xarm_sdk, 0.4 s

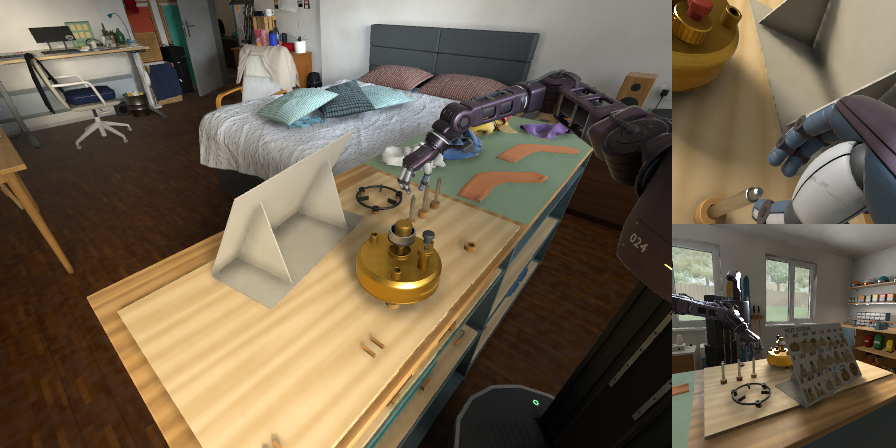R 401 -397 138, 0 0 -100, 97 26 0, 25, tips 13 20 104, 20 58 105, 5 58 105, -8 34 56, -18 33 50. Base. Camera 627 379 573, -1 -82 -58, -100 2 -1
arm.set_servo_cartesian([401.2, -397.2, 138.4, 180.0, 0.0, 104.9])
arm.set_gripper_position(267)
arm.move_thumb(12.8, 20.1, 104.3)
arm.move_index(19.7, 57.8, 105.1)
arm.move_middle(5.4, 58.3, 104.9)
arm.move_ring(-8.3, 33.8, 56.0)
arm.move_little(-18.2, 32.9, 50.3)
base.move(0.0, 0.0, 0.0)

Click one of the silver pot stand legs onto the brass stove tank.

arm.set_servo_cartesian([400.1, -396.9, 117.7, 180.0, 0.0, 104.9])
arm.set_gripper_position(266)
arm.move_thumb(13.0, 20.3, 104.0)
arm.move_index(19.7, 57.9, 105.1)
arm.move_middle(5.3, 58.6, 104.9)
arm.move_ring(-8.3, 33.8, 56.1)
arm.move_little(-17.6, 32.2, 49.8)
base.move(0.0, -0.3, 0.0)
